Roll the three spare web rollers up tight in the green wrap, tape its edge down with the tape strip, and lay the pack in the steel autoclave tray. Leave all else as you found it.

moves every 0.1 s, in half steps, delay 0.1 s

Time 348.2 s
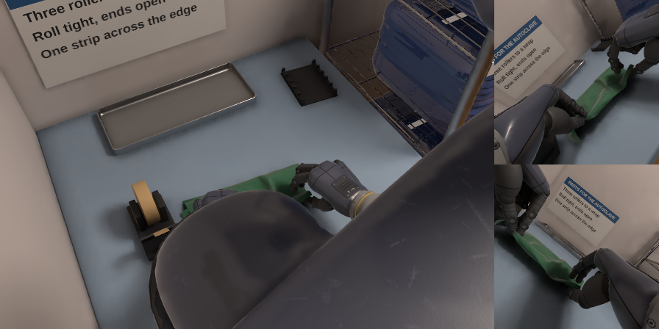C552 R524691385462581545448442562014t515532624i524561625m506561625r490540566l479539560e611652292 L490688365497595531507531405000t516456625i527449626m504453626r490457556l478458551e512656251

R515502479495504497500 L502518498492496499500
R517502479495504497500e514488485 L504518497492496499500
R515500479493504495500t500496500i500504500m500504500e521492494 L504516497494496501500
R512488488488504492500t500495500i500505500m500505500e550508532 L502510498496498501500
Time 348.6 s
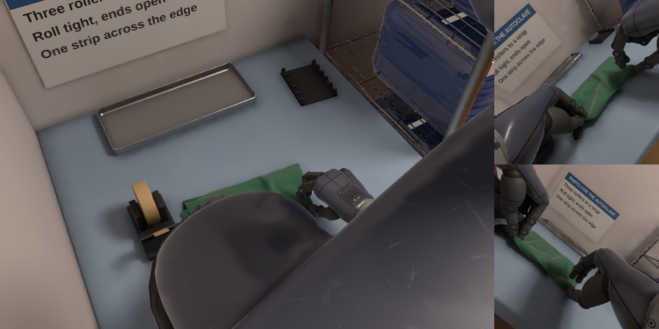C552 R528692380466584543448445566015t515532624i524562625m506561625r490540566l479539560e611648287 L491692364497597525510525404000t516456625i527449626m504453626r490457556l478458551e513657252

R509478494484504487500
R504470497479506483500
R502468498477504482500
R499478496484502489500
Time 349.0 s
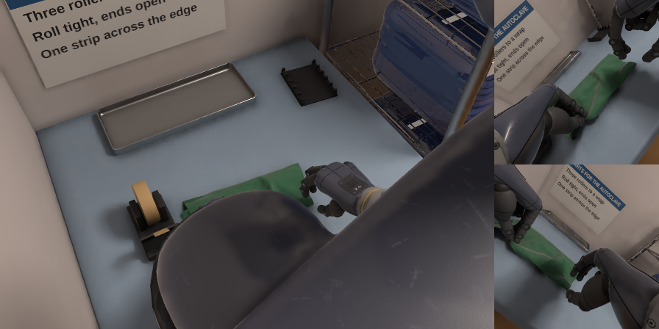C552 R530687378476592532446460574024t515527624i524566625m506566625r490540566l479539560e621652297 L491693364497597524511524404000t516456625i527449626m504453626r490457556l478458551e513657252

hold
hold
hold
hold
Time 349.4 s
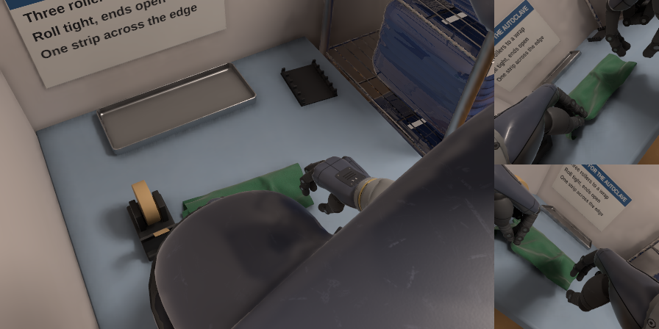C552 R530686378480594528445466576024t515527624i524566625m506566625r490540566l479539560e620655301 L491693364497597524511524404000t516456625i527449626m504453626r490457556l478458551e513657252

Le489500498
Le477500494
Le470500493
Le471500495
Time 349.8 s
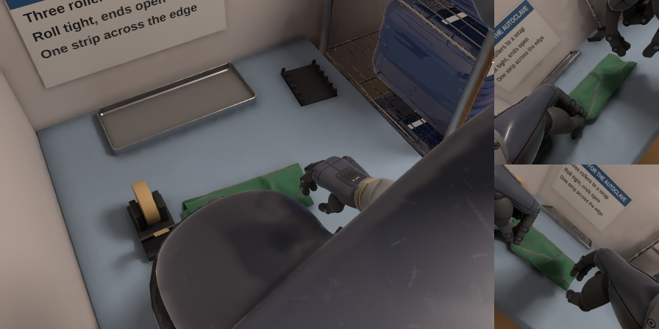C552 R530686378480594528445465576024t515527624i524566625m506566625r490540566l479539560e620655301 L491693364497597524511524404000t516456625i527449626m504453626r490457556l478458551e509657251

Rt500499500i500501500m500501500 Li493513495e473500495
R509494507495500495500 L500498502t501481492i494510496m501508495r500500501l500500501
R519486517488500490500 L501498506502500500500t500495497i496501499m502498498r500502504l501502503
R524482522484500489500 L499498508504500499500t499507499i498493500m501488500r500502508l501503505
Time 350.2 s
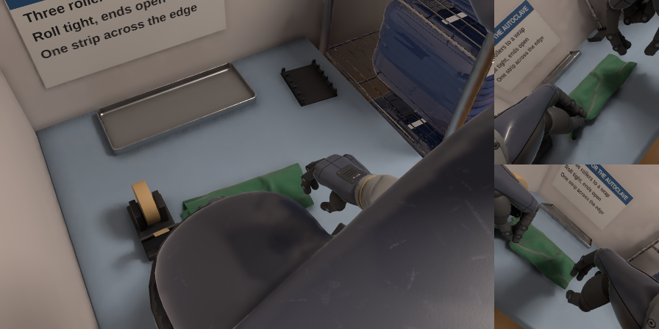C552 R531685379482595525444469577025t515527624i524567625m506567625r490540566l479539560e620655302 L491693365497597524511524404000t516456625i526448626m506452626r490457557l478458551e505657251

R526484522482500489500 L499498508504500501500t498511500i499491500m500488500r500501504l500501504
R524484520482500489500 L501498508t498513500i499491499m500488500r500500502l500501503
R524482520484500487500 L501500506502500500500t499507500i499496499m500495500r500500502
R516486513488500490500 L494500501506490501500t500502500i499500499m500499500l500500502
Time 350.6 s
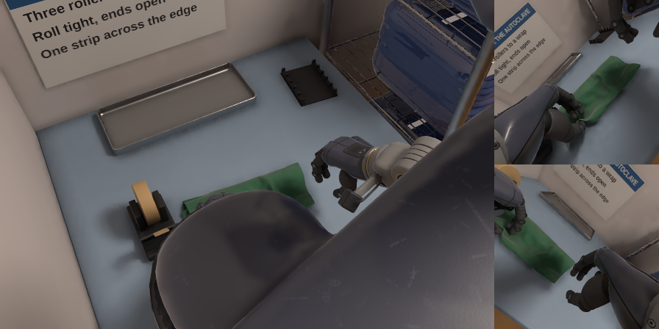C552 R537681384492599511442486580026t515526624i524567626m506567625r490540566l479539560e613661311 L491692367497596526511527404014t515467624i524438626m506439625r490459563l478461557e505658252

R507494505 L489498496511476504500i500502500r500500502l501500502
L490498491513468504500r500500502
L490498491513466504500l501500502
R502500498 L488498492513466506500r500501501l500500501
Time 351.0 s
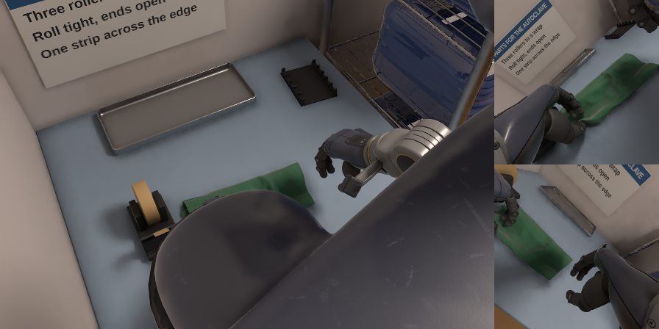C552 R538680385494599509442489581026t515526624i524567626m506567625r490540566l479539560e612662312 L488692366487594533530535411013t515467624i524439626m506439625r490459565l479461559e514655249

L488498492513466506500e575480501
L486498492513470504500e576478507
L484496491511476504500e575476514
L482496487509480505500e563478514
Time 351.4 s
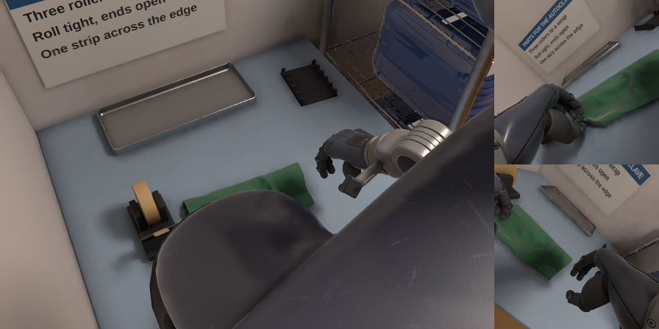C552 R538680385494599509442489581026t515526624i524567626m506567625r490540566l479539560e612661312 L484692365476590537547544424013t515467624i524440626m506439625r490460566l479461559e531651251

L481496485507486505500e544482509
L486498490505492503500e516492501
L493500495e491502493
Le476508490
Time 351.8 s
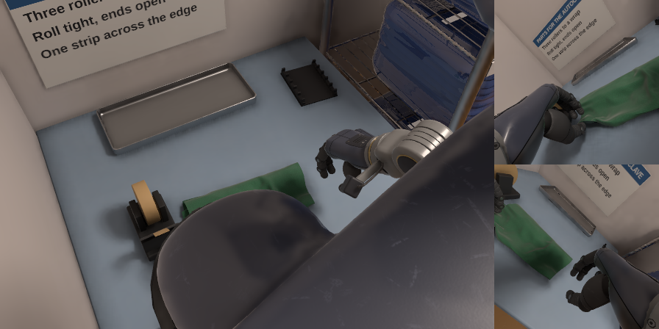C552 R538680385494599509442489581026t515526624i524567626m506567625r490540566l479539560e612661312 L481691363472588539552548429013t515467624i524440626m506439625r490460566l479461559e536648252

L497500496500498502500t500501500i500499500m500499500e480506489
L490498491503494504500e503496495
L489500484505494503500e524486500
L496504478502496502500e528480497
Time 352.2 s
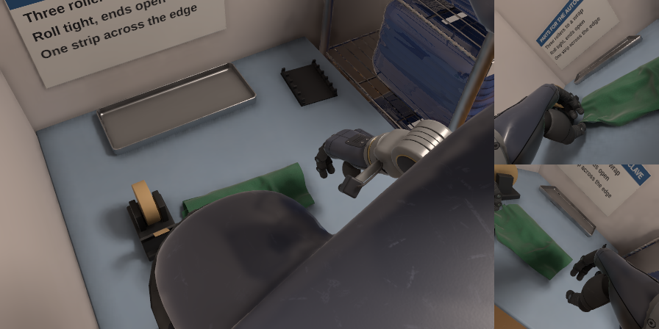C552 R538680385494599509442489581026t515526624i524567626m506567625r490540566l479539560e612662312 L480691362469587539553550431014t515468624i524439626m506439625r490460566l479461559e534649250

L504506477e523480492
L510506476497500496500e514482487
L514504475495500495500t500505500i500495500m500495500
L517500479493500495500
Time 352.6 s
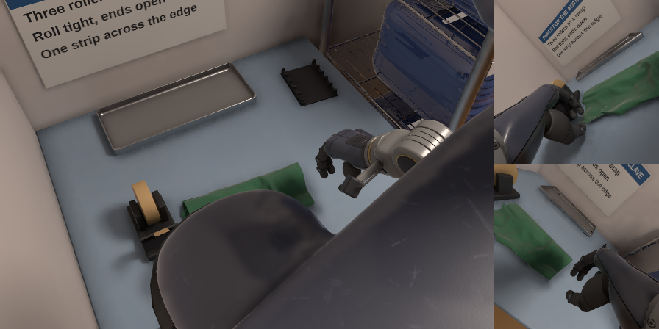C552 R538680385494599509442489581026t515526624i524567626m506567625r490540566l479539560e612661312 L481692356470587538554548431015t515468624i524438626m506438625r490460566l479461559e539645248

L513494484489500494500
L510482498484506491500t500501500
L510474512480512487500
L516468520475516484500
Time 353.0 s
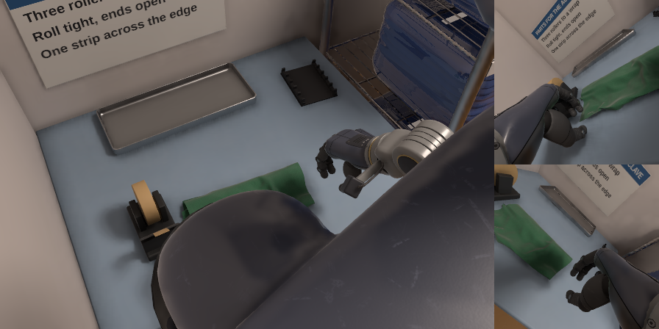C552 R538680385494599509442489581026t515526624i524567626m506567625r490540566l479539560e612661312 L484689355478593528554536424024t515473624i524434626m506434625r490460566l479461559e529647244

L516464522475518482500
L515474514484514487500
L509490505493506493500
hold
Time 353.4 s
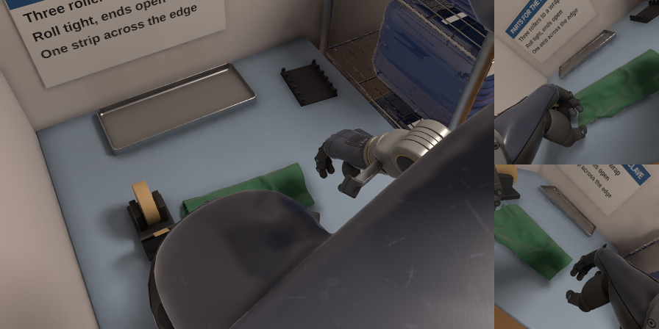C552 R538680385494599509442489581026t515526624i524567626m506567625r490540566l479539560e612661312 L487684358489598518549521416024t515473624i524434626m506434625r490460566l479461559e519655250

L500498498500500500500
hold
Rt500499500i500501500m500501500 Lt500502500i500498500m500498500
R481506507498502498500 L487502516494510499500
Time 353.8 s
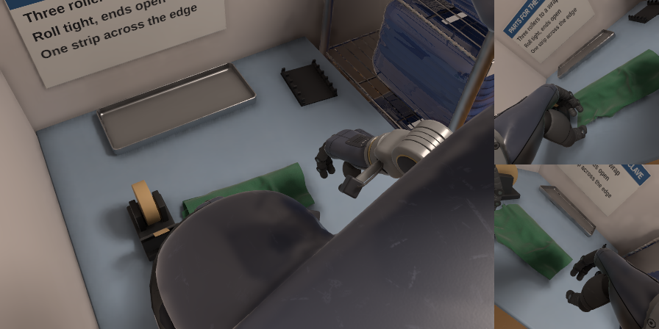C552 R538680385494599509442489581026t515526624i524568626m506567625r490540566l479539560e612661312 L487684358489598518549521415025t515473624i524433626m506433625r490460566l479461559e519655251

R458512517495504497500 L472504537487522496500
R443516524493504495500 L464504551485530492500
R441516524493506495500 L462502551483530493500
R449516521493506497500 L467504544485528494500
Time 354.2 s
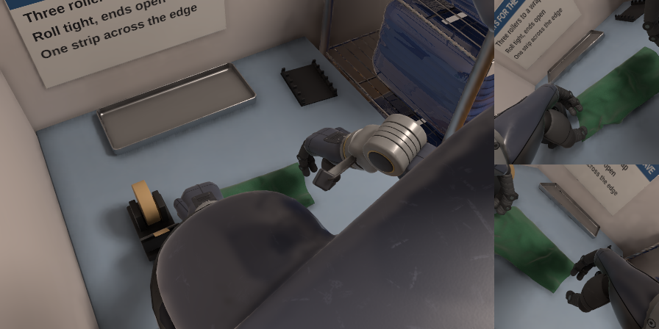C552 R529683388497600505444494583027t515526624i524568626m506568625r490540566l479539560e606665322 L481685366495599509535511407028t515474624i524432626m506432625r490460566l479461559e513662263

R460518517496504499500 L474508537489524496500
R475522510498502498500 L484514523493514497500
R491524506 L494520511
R498524502 L501524504
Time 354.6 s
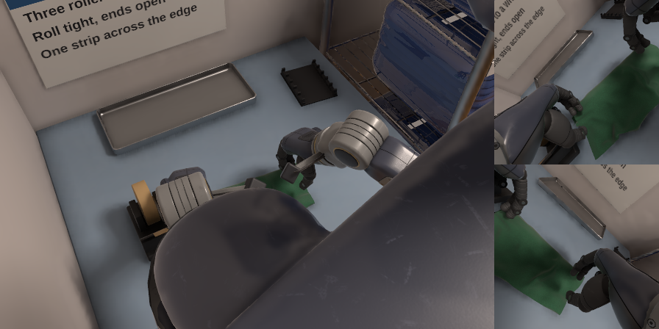C552 R521688392499600502446498584027t515526624i524568626m506568625r490540566l479539560e599666332 L476688373499600502521502402028t515474624i524432626m506432625r490460566l479461559e505666278

R500524502 L500524500
R500522502 L500522500
R502522500 L500522500
R502514498 L502514498
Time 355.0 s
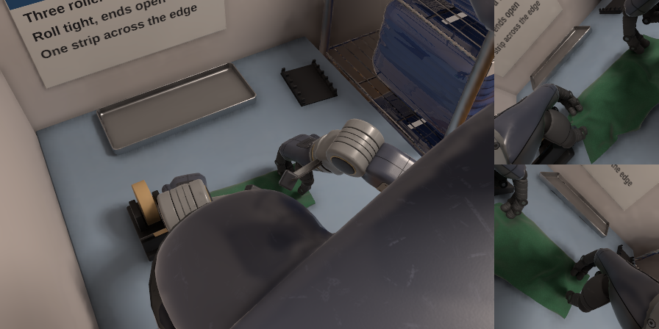C552 R521693393499600502446498584027t515526624i524568626m506568625r490540566l479539560e600666331 L476693373499600502521502402028t515474624i524432626m506432625r490460566l479461559e506666277

R502504498 L502504498
hold
Rt500503500i500497500m500498500 Lt500497500i500503500m500502500
Rt500505500i500495500m500496500 Lt500495500i500506500m500505500
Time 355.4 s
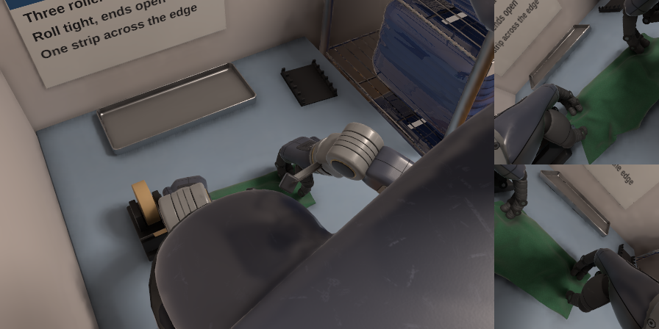C552 R521694393499600502446498584027t515526624i524568625m506568625r490540566l479539560e600666330 L476694373499600502521502402028t515474624i524432626m506432625r490460566l479461559e506665277

Rt500505500i500495500m500496500 Lt500495500
Rt500505500i500494500m500496500 Lt500495500i500506500m500505500
Rt500504500i500494500m500496500 Lt500496500i500506500m500505500
Rt500504500i500494500m500496500 Lt500496500i500506500m500505500
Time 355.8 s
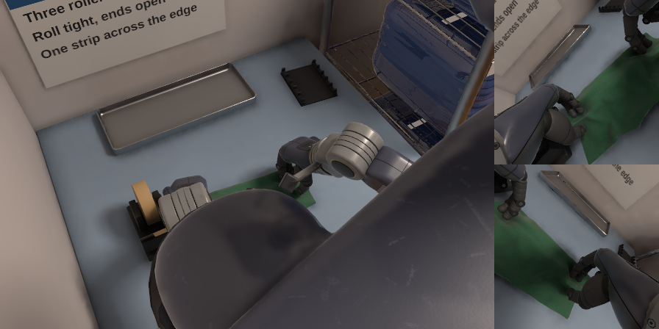C552 R521694393499600502446497584015t515532624i524562626m506562625r490540566l479539560e600666330 L476694373499600502521502402014t515468624i524440626m506438625r490460566l479461559e506665277

Rt500504500i500493499m500496500 Lt500496500i500506500m500505500
Rt500504500i500493499m500496500 Lt500496500i500507500m500505500
Rt500504500i500494500m500496500 Lt500496500i500507499m500505500
Rt500505500i499495500m500495500 Lt500495500i500507499m500505500
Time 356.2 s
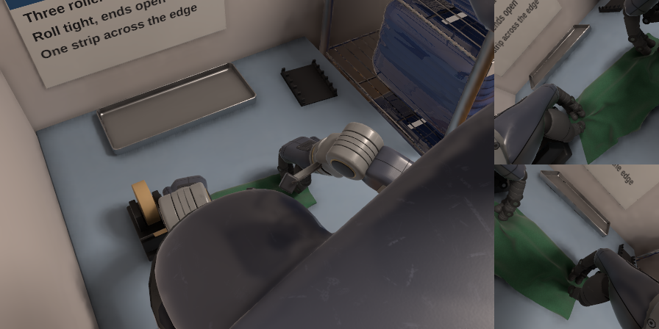C552 R521694393499600502446498584005t515536624i524555625m506558625r490540566l479539560e600666330 L476694373499600502521502402004t515464624i524446626m506443625r490460566l479461559e506665277

Rt500505500i499494500m500495500 Lt500495500i500506499m500505500
Rt500505500i500494499m500495500 Lt500495500m500505500
Rt500506499i500494498m500495500 Lt500493500i499503499m500506500
Rt500507499m500495500 Lt500494499i499503499m500502499
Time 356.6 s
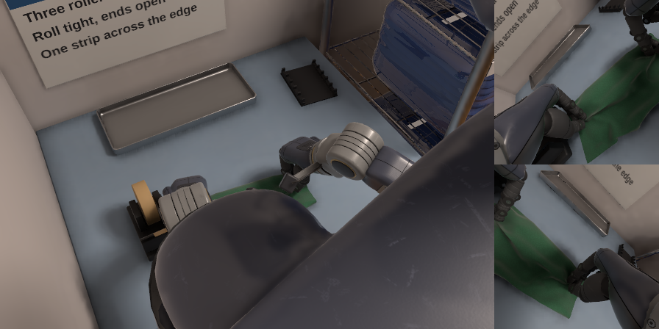C552 R521694393499600502446498584000t515539625i525550626m506552626r490540566l479539560e600666330 L476694373499600502521503402000t514462626i525452625m507449626r490460566l479461559e506665277

Rt500503499m500494500 Lt502486495i497506498m499505497r500500499l500500499
Rt500510497i498496499m499496498r500500499l500500499 Lt502477491i496510496m499510494r500500497l501500497
Rt501519493i497492497m499493495r500500497l500500498 Lt503473489i495512495m499512494
Rt502526489i496489496m499490493l501500497 Lr500500497l501499497
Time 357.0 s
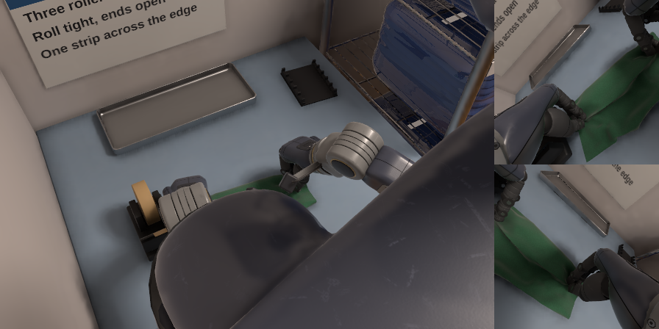C552 R521694393499600502446498584000t515539625i525549625m506550626r490540566l479539559e600666330 L476694373499600502521502402000t514461625i524452625m507450625r490460564l479461558e506665277

Rr500500497 Lt503474489r500500497l501499497
Rr500500497l501501497
Rt501525490r500500497 Lr500500497l500500498
Rr500500497l500500498 Ll500500498
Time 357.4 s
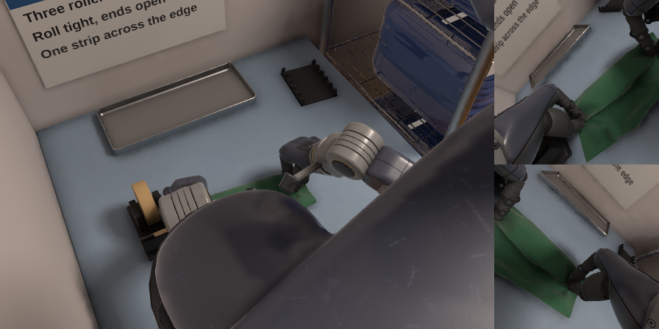C552 R521694392499600502446498584000t516541625i526547625m509551626r490540562l479539556e600666330 L476694373499600502521502402000t514461625i523451625m509450626r490460561l479460554e506665277

Rm496488494r500500497l500500498 Lr500499497l500500498
R502496500l500500498 L500494500l500499498
R502488500r500501497l500501498 L500486500
R502482502i495491496 L500480500r500499499
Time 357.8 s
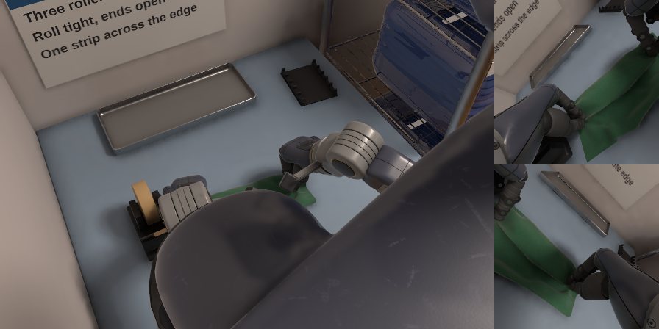C552 R521694392499600502446498584000t515546624i524545624m504551626r490540558l479540553e600666330 L476694373499600502521502402000t514461625i523451625m508450625r490459558l479460552e506666277

R500480502l500501499 L500480498l500499499
R500478500r499501499l500501499 L500480498r499499499
R502480500i497491496 L500480500r499499499
R502486500r500501499l500501499 L500486500
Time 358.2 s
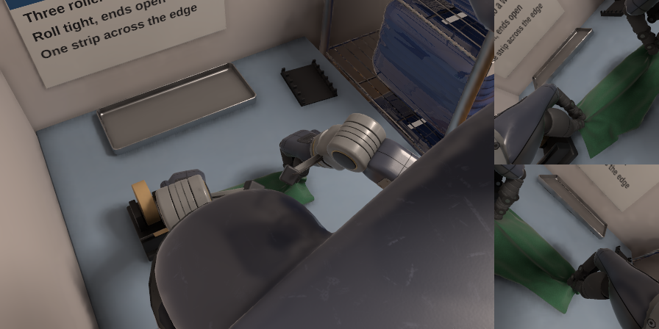C552 R521690393499600502446498584000t514548623i523547624m503551626r490541557l478541551e599666331 L476689373499600502521502402000t514461625i523451625m508450625r490458557l478459551e505666278

Rr500502499 Lr500499499
L502498498
hold
hold
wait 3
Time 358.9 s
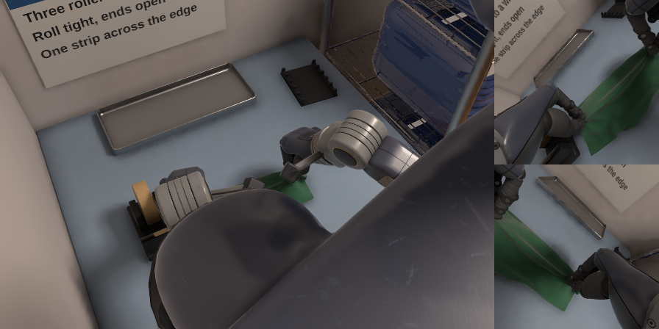C552 R521688393499600502446498584000t515548623i524546624m503551626r490543556l478542551e599666332 L476688373499600502521502402000t514461625i523451625m508450626r490457556l478458551e505666279

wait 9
R498492500498500500500 L500492502498502500500
R499486504496498499500 L499486504496502499500
R497484507495496497500 L497484507496502499500
R497484507495496497500 L497484505494504499500
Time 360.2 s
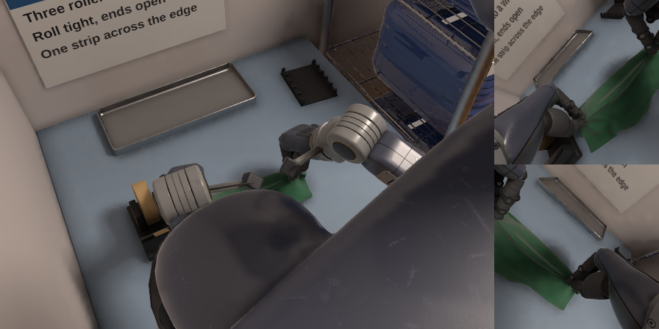C552 R521687394500600500445500584000t515548623i524546624m504551626r490543556l478542551e597666334 L475686374500600500520500402000t514461625i523451625m508450626r490457556l478458551e504666281

R499484506495498497500 L497484505494504499500
R501484506498498498500 L497484505496502499500
R500490502498498498500
hold
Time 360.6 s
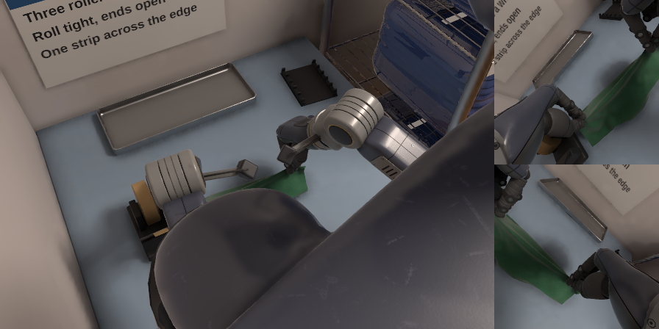C552 R520684395502600497443503582000t515549623i524546624m503552627r490543556l478542551e594666338 L474683375500600497518497402000t514461625i523451625m508450626r490457556l478458551e501666286

hold
hold
R499492504498498500500 L499492504498502500500
R495486509496498499500 L495486509494504499500
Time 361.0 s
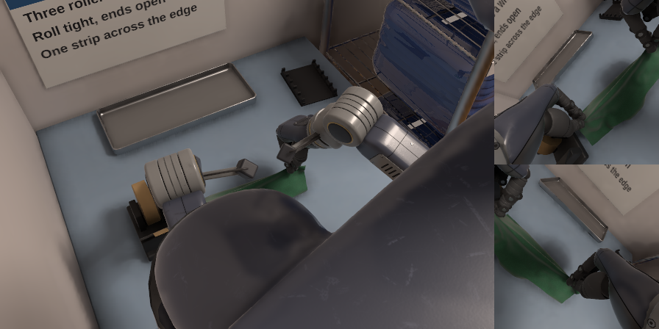C552 R520683395502600496443504582000t515549623i524546624m503552627r490543556l478542551e594666338 L474683375500600496518496402000t514461625i523451625m508450626r490457556l478458551e501666287

R494486511495498497500 L496486511494504499500
R494486511495496497500 L496486511494502499500
R495486509495496497500 L498484511494502499500
R497486509495498497500 L497486509494502499500
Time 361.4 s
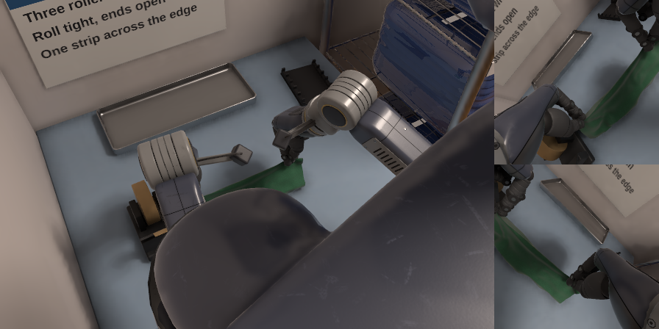C552 R519680398505600493441508581000t515549623i524546624m503552627r490543556l478542551e590665343 L473680378501600491516491402000t514461625i523451625m508450626r490457556l478458551e497666293

R499490504 L499492504
hold
hold
hold
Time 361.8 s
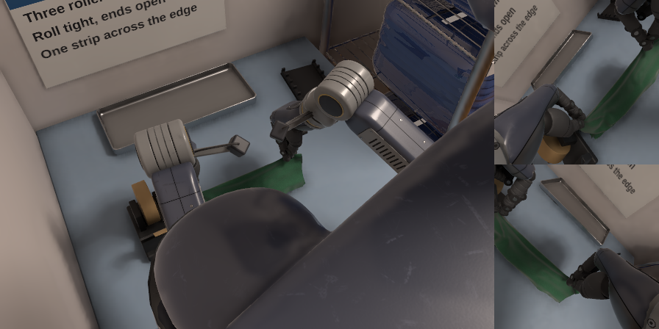C552 R518679399506599491441510580000t515549623i524546624m504552627r490543556l478542551e588665346 L473679379501599489515489402000t514461625i523451625m508450626r490457556l478458551e495665297

hold
hold
hold
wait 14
R506508487505502503500 L506506487506500501500
